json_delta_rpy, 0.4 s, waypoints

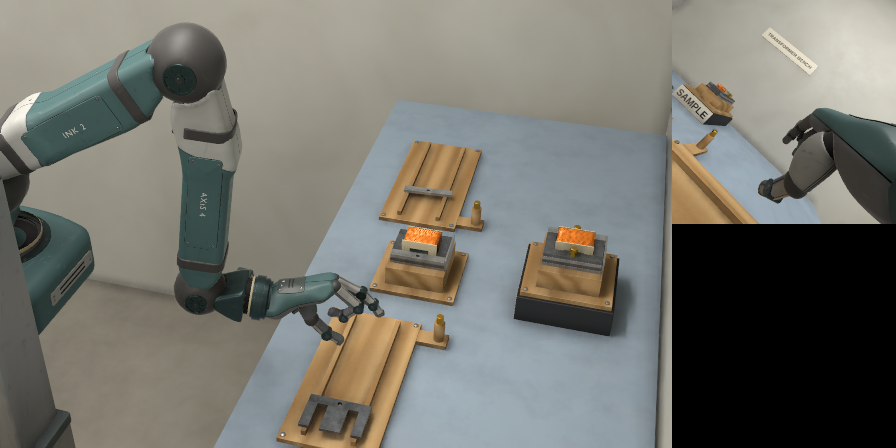R 195 -487 132, 17 -68 -72, 17 -70 70, 44, tips 15 7 124, 15 87 126, 6 43 74. Base. Camera -872 -790 1082, 78 25 -57, 30 -96 0

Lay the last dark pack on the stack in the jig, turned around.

{"arm": {"position": {"x": -114.3, "y": 14.3, "z": -11.2}, "rotation": {"roll": -0.7, "pitch": 0.0, "yaw": -12.9}, "thumb": {"thumb_x": -0.6, "thumb_y": 0.4, "thumb_z": 0.0}, "index": {"index_x": 0.0, "index_y": 0.2, "index_z": 0.0}, "middle": {"middle_x": 0.0, "middle_y": 0.0, "middle_z": 0.1}}, "base": {"forward": -0.2, "left": 0.0, "turn_left": 0.0}}
